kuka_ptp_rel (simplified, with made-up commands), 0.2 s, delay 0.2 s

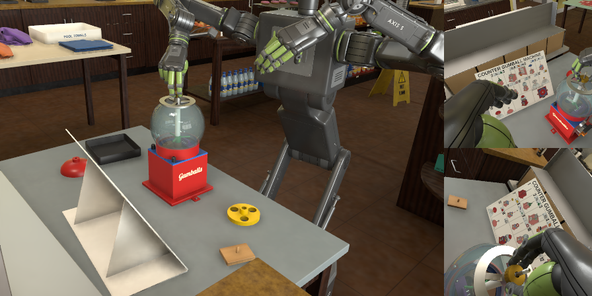R joints 130 62 -126 126 83 -49 39, 433 -199 340, -1 1 -100, 89 46 0, 20, tips 14 30 124, 24 64 125, 5 66 125, -10 41 57, -21 41 51. L joints 100 60 -69 113 109 -69 43, 416 127 489, -22 -46 -86, -90 43 0, 96, tips 15 12 123, 21 -106 124, 4 -106 125, -13 -107 122, -28 -104 102. Torso joints 425. Base. Camera 1319 616 722, -73 -53 -43, -60 80 5

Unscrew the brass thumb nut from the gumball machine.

R: PTP_REL {A1 -11.87, A2 -0.31, A3 13.04, A4 -7.34, A5 13.11, A6 -6.96, A7 -27.34}
R: GRIP(6.1)
R: SET_thumb({thumb_x -0.4, thumb_y -7.6, thumb_z 4.9})
R: SET_index({index_x 0.2, index_y 3.8, index_z 1.2})
R: SET_middle({middle_x 0.9, middle_y 3.5, middle_z 2.7})
R: SET_ring({ring_x 0.3, ring_y 1.7, ring_z -0.8})
R: SET_little({little_x -0.5, little_y 1.0, little_z 0.1})
L: PTP_REL {A1 0.00, A2 -0.08, A3 -0.02, A4 -0.11, A5 -0.01, A6 -0.02, A7 -0.04}
